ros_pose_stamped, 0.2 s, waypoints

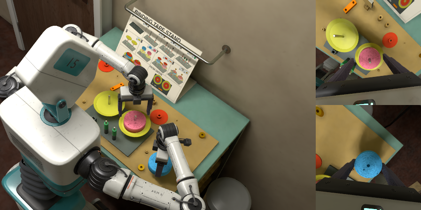R 346 -279 82, 0 0 -100, -86 -51 0, 99. L 429 -47 136, 0 0 -100, 75 -66 0, 112. Base. Camera -330 -642 1574, 49 31 -82, 65 -75 11
right_pose: {position: {x: 0.3461, y: -0.2794, z: 0.0816}, orientation: {x: -0.868, y: 0.497, z: 0.000, w: 0.000}}
right_gripper: {position: 0.0989}
left_pose: {position: {x: 0.4287, y: -0.0474, z: 0.1361}, orientation: {x: 0.910, y: 0.414, z: 0.001, w: 0.001}}
left_gripper: {position: 0.1124}
base: {forward: 0.0000, left: 0.0000, turn_left: 0.000}

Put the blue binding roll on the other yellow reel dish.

right_pose: {position: {x: 0.3534, y: -0.2391, z: 0.1163}, orientation: {x: -0.870, y: 0.494, z: -0.001, w: 0.000}}
right_gripper: {position: 0.0933}
left_pose: {position: {x: 0.4512, y: -0.0018, z: 0.1549}, orientation: {x: 0.924, y: 0.383, z: 0.001, w: 0.001}}
left_gripper: {position: 0.0756}
base: {forward: 0.0000, left: -0.0001, turn_left: 0.000}
